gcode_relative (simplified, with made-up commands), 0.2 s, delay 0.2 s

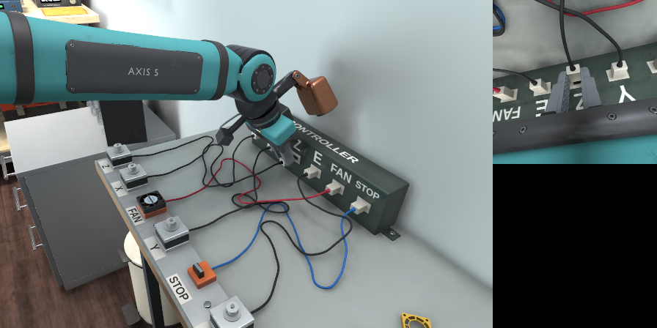R 738 -179 59, 47 -18 -86, 36 93 0, 17. Camera 172 -453 439, 70 46 -55, 57 -82 5

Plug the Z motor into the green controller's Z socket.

G91 G1 X3.0 Y-1.2 Z0.3 A0.0 B0.0 C0.0 S0.0
